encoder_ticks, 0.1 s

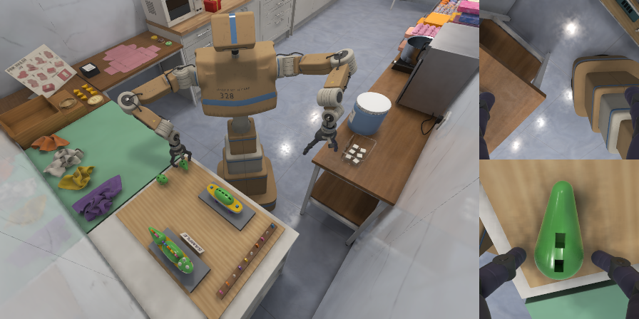R joints 90 63 -124 124 -61 -19 -151, 251 -373 836, 0 0 -100, 45 -89 0, 65, tips 0 -41 146, 0 41 146. L joints 123 38 -126 88 -76 25 -135, 431 358 1042, 0 0 -100, 0 -100 0, 126, tips 0 75 146, 0 -74 147. Torso joints 544. Base. Camera 1115 -28 1915, -62 0 -79, 8 99 -7
3074,2770,640,3464,1355,1833,333,65,0,-41,146,0,41,146,3449,2481,614,3052,1183,2337,515,126,0,75,146,0,-74,147,544,0,0,2048

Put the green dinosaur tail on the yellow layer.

3062,2769,638,3457,1368,1825,324,66,0,-42,146,0,42,146,3449,2481,614,3051,1183,2337,515,126,0,75,146,0,-74,147,544,0,0,2048
